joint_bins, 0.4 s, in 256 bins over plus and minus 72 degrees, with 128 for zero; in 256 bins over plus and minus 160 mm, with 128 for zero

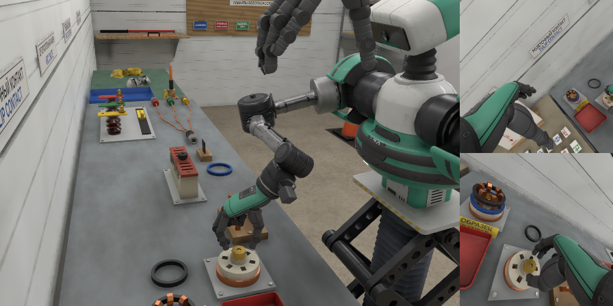R joints 82 14 -88 102 41 -101 104, 468 43 88, 0 1 -100, 94 -34 -1, 41, tips 15 19 124, 24 75 125, 6 74 125, -10 40 66, -21 39 59. L joints 114 49 -45 79 77 -115 16, 481 317 526, -1 -1 -100, -98 17 0, 96, tips 15 12 123, 21 -106 124, 4 -106 125, -13 -107 122, -28 -104 102. Torso joints 254. Base. Camera 700 700 591, -28 -88 -39, -96 29 2

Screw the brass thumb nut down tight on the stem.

129 128 129 128 129 127 127 109 128 128 128 128 128 128 128 128 128 128 128 128 128 128 128 128 128 128 128 128 128 128 255 128 128 128 128 128 128 128 128 128 128 128 128 128 128 128 128 128 128 128
